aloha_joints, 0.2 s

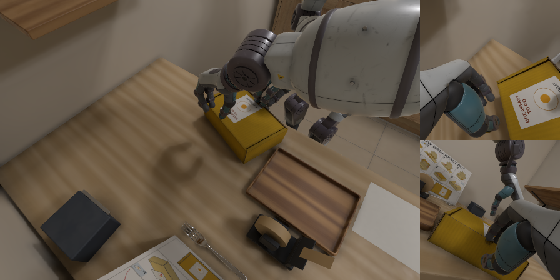R joints 9 15 -45 131 -52 -59 52, 482 29 851, 59 2 -80, 80 3 60, 33, tips 21 35 154, 30 87 156, 6 91 156. L joints 114 37 -114 101 97 -33 -22, 673 12 905, 5 4 -100, -20 98 3, 31, tips 22 -32 153, 30 -84 155, 6 -84 155. Torso joints 491. Base. Camera 901 368 1381, -28 -48 -84, -86 50 0
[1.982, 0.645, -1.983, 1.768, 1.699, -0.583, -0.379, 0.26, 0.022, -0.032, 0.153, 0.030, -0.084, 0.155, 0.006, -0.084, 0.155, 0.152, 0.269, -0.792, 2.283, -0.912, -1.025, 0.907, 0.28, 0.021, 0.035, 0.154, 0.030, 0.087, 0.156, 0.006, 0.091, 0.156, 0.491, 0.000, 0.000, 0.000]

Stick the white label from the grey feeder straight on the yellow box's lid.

[1.981, 0.643, -1.975, 1.756, 1.715, -0.590, -0.396, 0.26, 0.022, -0.033, 0.153, 0.029, -0.083, 0.155, 0.006, -0.084, 0.155, 0.218, 0.252, -0.760, 2.215, -0.790, -1.055, 0.866, 0.15, 0.021, 0.035, 0.154, 0.030, 0.076, 0.155, 0.006, 0.077, 0.156, 0.489, 0.000, 0.000, 0.000]
